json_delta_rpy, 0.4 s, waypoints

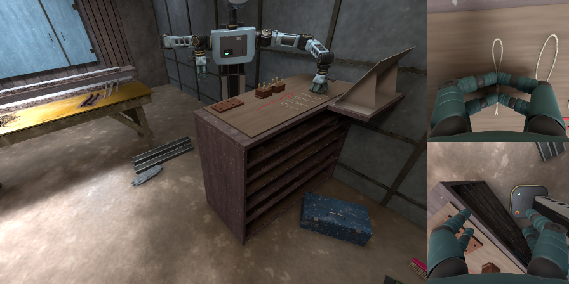R 398 -215 1028, 0 0 -100, -100 0 0, 89, tips 18 -53 131, 19 53 131, -19 53 131, -19 -53 131. L 459 514 885, 0 0 -100, 53 -85 0, 0, tips 19 3 110, 19 -7 110, -19 -5 110, -19 5 110. Base. Camera 1682 -66 1403, -82 -8 -57, -4 100 -8

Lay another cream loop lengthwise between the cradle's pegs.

{"right": {"position": {"x": 0.4, "y": 0.5, "z": 0.1}, "thumb": {"thumb_x": 0.0, "thumb_y": 0.1, "thumb_z": -0.1}, "index": {"index_x": 0.0, "index_y": -0.2, "index_z": -0.1}, "middle": {"middle_x": 0.0, "middle_y": 0.4, "middle_z": -0.1}, "ring": {"ring_x": 0.0, "ring_y": -0.5, "ring_z": 0.5}}, "left": {"position": {"x": 0.0, "y": -1.5, "z": 7.3}, "rotation": {"roll": -0.1, "pitch": 0.1, "yaw": 0.0}, "thumb": {"thumb_x": 0.0, "thumb_y": -15.5, "thumb_z": -14.9}, "index": {"index_x": 0.0, "index_y": 21.4, "index_z": -22.6}, "middle": {"middle_x": 0.0, "middle_y": 20.5, "middle_z": -21.8}, "ring": {"ring_x": 0.0, "ring_y": -21.3, "ring_z": -22.5}}, "base": {"forward": 0.1, "left": 0.0, "turn_left": 0.0}}
